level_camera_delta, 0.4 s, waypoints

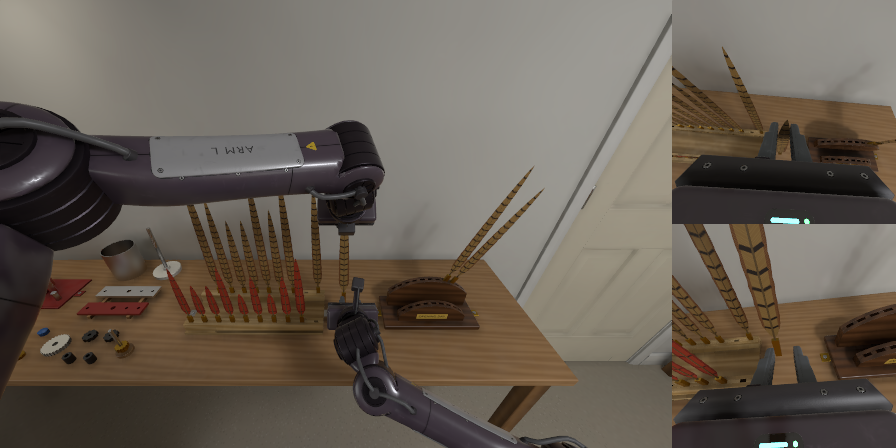R 35 523 454, -1 50 87, 100 1 0, 26. L 20 304 496, 0 71 71, 100 0 0, 16. Base. Head 0 31. Camera 651, 0 53 85, 100 0 0

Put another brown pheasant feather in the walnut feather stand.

R486510533500500499500 L500500499500500500497 B500500500
